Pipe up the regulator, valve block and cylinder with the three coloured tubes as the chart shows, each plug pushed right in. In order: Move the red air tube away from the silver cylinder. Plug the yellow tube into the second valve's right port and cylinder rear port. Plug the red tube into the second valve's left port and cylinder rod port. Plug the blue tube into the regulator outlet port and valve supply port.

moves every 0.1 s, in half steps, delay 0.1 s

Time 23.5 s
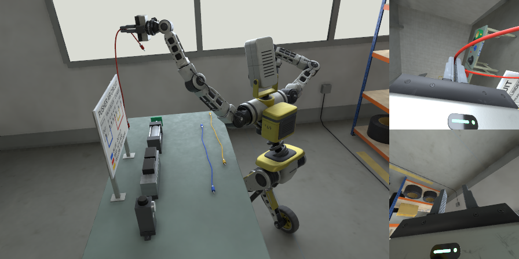C530 R631670737523591536416500554038e681649690 L410553585401500512500600500004e494617568

B492499569
L502498496 B492500573
B491500576
R500500500 B490499578
L501500499 B490499579
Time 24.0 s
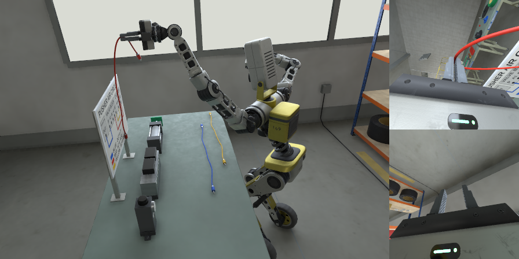C530 R594670738512591541404500528038e656649706 L424553531401500485501600500004e509617539

B491499580
B491499579
B491500577
B491500574
B492499571
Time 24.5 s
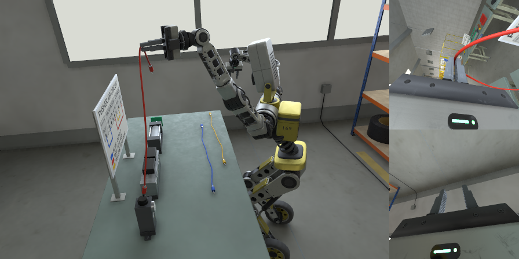C530 R555670727499591542400500498038e624649716 L456553479410500456500600500004e534617512

B492499566
L500498503 B493500561
B494500554
L499500501 B494500547
B495500540
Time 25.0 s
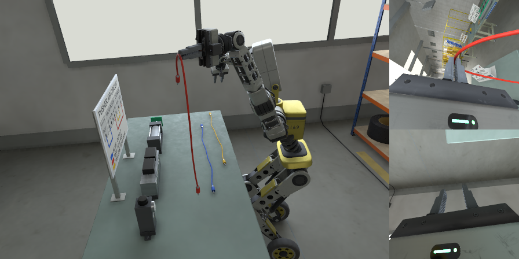C530 R528670712489591541403500475038e597649717 L490553447423500436501600500004e560617497

R501500501 B496500532
R501500501 L497500500 B497500523
L497500503 B498500514
R501500501 L496500504
hold
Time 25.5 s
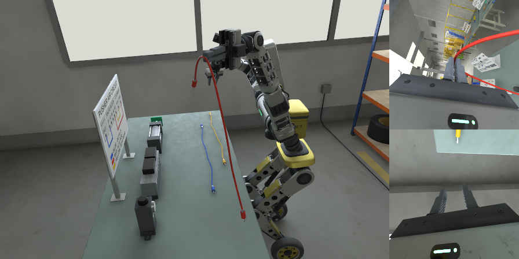C530 R519670704485591540406500466038e585649715 L505553437430500429500600500004e572617492

L499500501
hold
hold
hold
hold
